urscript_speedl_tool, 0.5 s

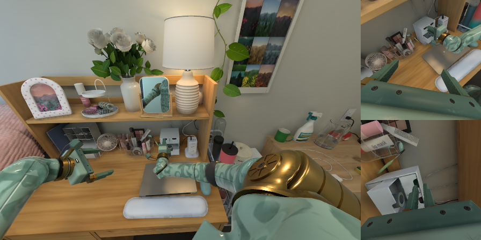R -107 540 610, -5 0 100, 1 -100 0, 14. L -322 405 339, 32 62 71, 69 35 -63, 110. Camera 711, 0 52 86, 100 0 0

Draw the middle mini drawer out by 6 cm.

speedl(in_tool([0.005, 0.040, -0.176, 0.00, 0.01, -0.01]), a=5) # right
rq_move(15) # right
speedl(in_tool([0.000, 0.000, 0.000, 0.00, 0.00, 0.00]), a=5) # left
rq_move(0) # left
